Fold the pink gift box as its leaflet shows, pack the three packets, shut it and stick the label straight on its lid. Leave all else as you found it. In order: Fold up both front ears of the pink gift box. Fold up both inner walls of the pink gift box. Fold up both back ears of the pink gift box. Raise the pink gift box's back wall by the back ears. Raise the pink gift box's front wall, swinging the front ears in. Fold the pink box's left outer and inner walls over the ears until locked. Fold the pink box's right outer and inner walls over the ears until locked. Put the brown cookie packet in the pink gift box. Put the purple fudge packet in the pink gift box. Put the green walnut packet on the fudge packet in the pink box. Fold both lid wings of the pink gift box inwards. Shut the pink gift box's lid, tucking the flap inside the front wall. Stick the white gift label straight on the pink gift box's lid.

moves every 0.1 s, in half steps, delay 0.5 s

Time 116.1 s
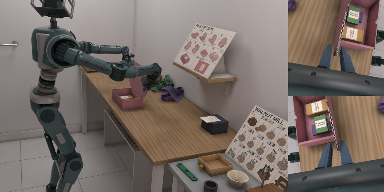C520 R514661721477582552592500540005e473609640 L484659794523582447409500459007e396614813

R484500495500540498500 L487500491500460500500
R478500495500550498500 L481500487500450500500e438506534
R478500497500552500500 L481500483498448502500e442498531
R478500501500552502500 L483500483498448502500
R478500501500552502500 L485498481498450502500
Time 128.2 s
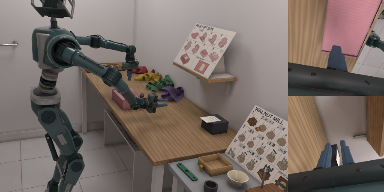C520 R550666682592507538506400503022e469610617 L486655763500600499408500460000e419597796

B516464500
B517462500
B517462500
B517464501
B516465501
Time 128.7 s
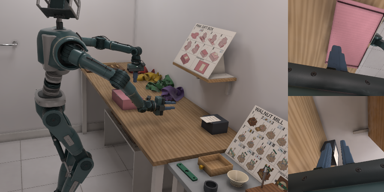C520 R562666671592507538506400503022e482610607 L498655753500600499409500460000e431597786

B515467501
B514470500
B512474500
B510479500
B507484500
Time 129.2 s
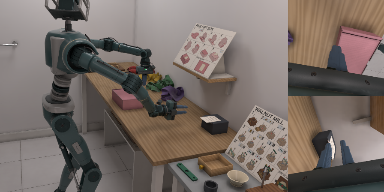C520 R579666657592507538506400503022e498610593 L514655739500600499409500459000e447597772

B505489500
B503494500
hold
hold
hold
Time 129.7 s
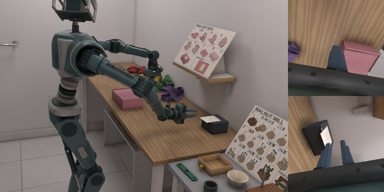C520 R590666648592507538506400503022e509610583 L525655729500600499409500459000e457597762

hold
hold
hold
R522538503
R546570509
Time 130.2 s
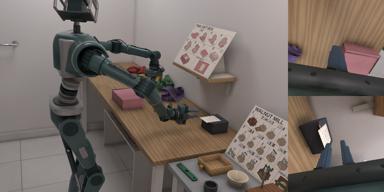C520 R591666647592507538506400503022e510610582 L526655728500600499409500459000e459597761

R559566516
R559534520500502500478
R537512514
hold
hold
hold
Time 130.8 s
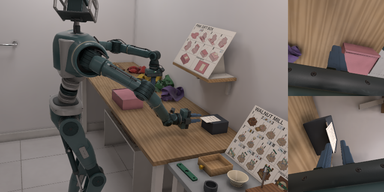C520 R599676649592507538506400503022e511618593 L526655728500600499409500459000e459597761

hold
R500504498500500502500
hold
hold
R485500491
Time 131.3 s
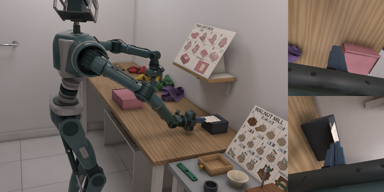C520 R603677651592506538505400503000e511621598 L526655728500600499409500459000e459597761

R467492484e500478462
R447478477e500466442
R443460477
R439452474
R441448474
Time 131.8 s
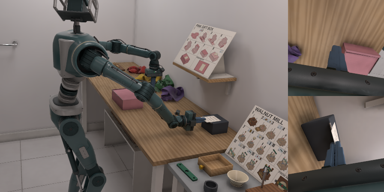C520 R603677651592506538506400503000e511620597 L526655728500600499409499459000e459597761

R461462484
hold
hold
hold
R498500500
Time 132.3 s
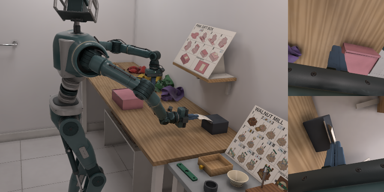C520 R588668644592507537507400503000e509610580 L526655728500600499409500459000e459597761

B498503500
R500500500 B496508499
B493513498
B490519497
B487523496
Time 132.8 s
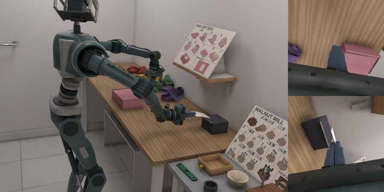C520 R586666644592507538506400503000e508609578 L526655728500600499409500459000e459597761

B485528496
B483531495
B482534495
B481536495
B480537495
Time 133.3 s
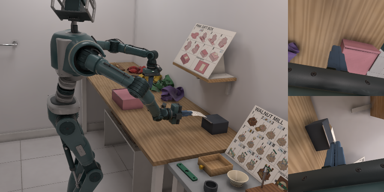C520 R579666647593507537507400502000e500609582 L519655733500600499408500460000e453597766

B480537494
B480537494
B481536495
B482533495
B484530495
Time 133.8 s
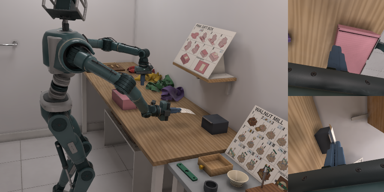C520 R561666658593507535507400502000e483609593 L503655744500600499408500462000e438597778

B486527496
B488523497
B490518497
B493512498
B497507499
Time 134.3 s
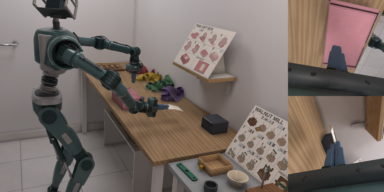C520 R546666667594507533506400502000e465609604 L490655754500600499407500464000e424597790

hold
hold
hold
hold
hold
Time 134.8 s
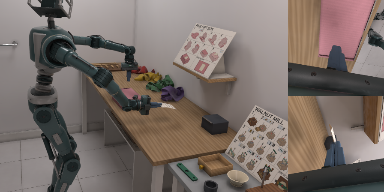C520 R538666671594507532506400502000e457609610 L483655759500600499407500464000e418597796

hold
R470498526500498502500 L500500502
R439498554 L500500504500498500500
R422498567498496504500 L500500508
R424498565e507506516 L500500508500498500500
R426496566498496504500e511506523 L500500506500498500500
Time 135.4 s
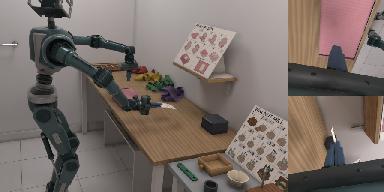C520 R539666671594507532507400502000e457609610 L483655759500600499407500464000e418597796

R426496566498496504500e510512527 L500500506
R426496566498496504500e508518529 L500500506500498500500
R424498565e508522535 L500500506
R426498566500498504500e508526541 L500500506500498500500
R426498566500496504500e507526545 L500500508500498500500
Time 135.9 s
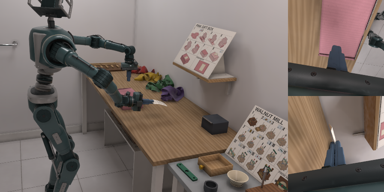C520 R520665687593511535510401504000e458611613 L483655761500600499407500463000e418597797

R426498566498496504500e507526549 L500500506500498500500
R426498566498496504500e505528554 L500500506502498500500
R426496566500496504500e502530558 L500500506502498500500
R428498568500496504500e500532564 L500500506500498500500
R437504574e496534574 L500500506
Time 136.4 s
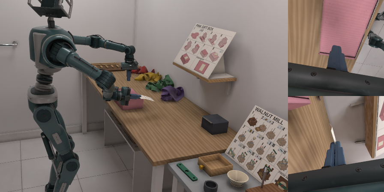C520 R503665703592514537513401505000e460617622 L483655762500600499408500462000e417597797

R451508581498498504500e491534582 L500500506500498500500
R461514588498498504500e487530585 L500500506
R469514584498498504500e485526581 L500500506500498500500
R481510555 L502500504500498500500
hold
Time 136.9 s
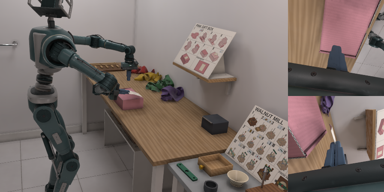C520 R483664721590518540516402507000e461625639 L483655764500600500408500460000e417597798

L500498498
hold
hold
hold
R502516502 L520526473
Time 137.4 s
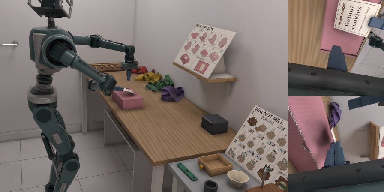C520 R475667739589521540519402509000e458630654 L483655765500600500409500458000e416597798

R504530506 L537550444
R506540506 L547562427
R506536504500502500500 L544558435500502498500
R502522502 L527552460
L509546485
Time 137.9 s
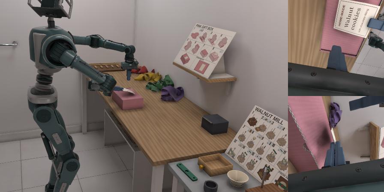C520 R476667739589521541519402509000e458631654 L483655765500600500409500458000e418598796

L502536500
L500528500
R500500500 L500522500
L500516500
L500510500
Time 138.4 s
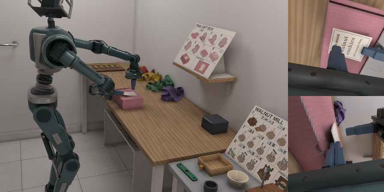C520 R477675740589520540519402509000e455634656 L493671751500600500409500459000e424606779

hold
hold
R500496500500500500512
R496492498
R471486484e502498492
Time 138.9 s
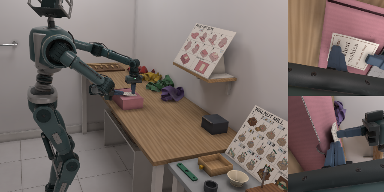C520 R477675740589520540518402509000e455634656 L493676751500600500409500459000e424608778

R438486466500500504500e497504484
R414498457495498512500e491514479
R422516461491500519500e487518483
R449546477488500527500e487518487
R484566493488500527500e488514493
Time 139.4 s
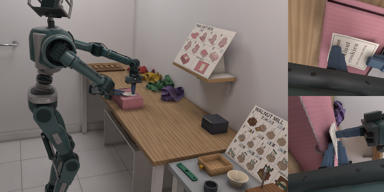C520 R477674740590520539518402509012e456633656 L493676751500600500409500459000e424608778

R514556505491500517500
R527530512
R529510514500500502500
R525502512 L500510502
R516500507 L490510497
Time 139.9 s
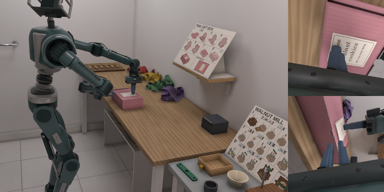C520 R459679732585537538533407515012e453637652 L493676750500600500409500459000e424608777

L478510493e493500522
L467512488
L461512484
L461512484
L463512484
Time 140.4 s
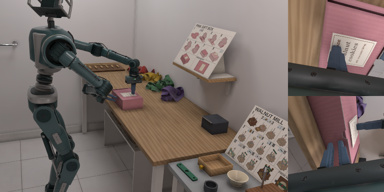C520 R465684734583542537538409517012e453637652 L493676750500600500409500459000e424608778

L461512484
L461512484498500506500
L461512484
L461512482
L461512482
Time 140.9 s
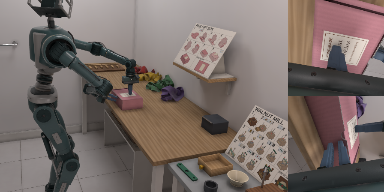C520 R465685734583542537539409517012e453637652 L486676748503600501409503459000e421608785

L463512484
L473512488
hold
hold
hold
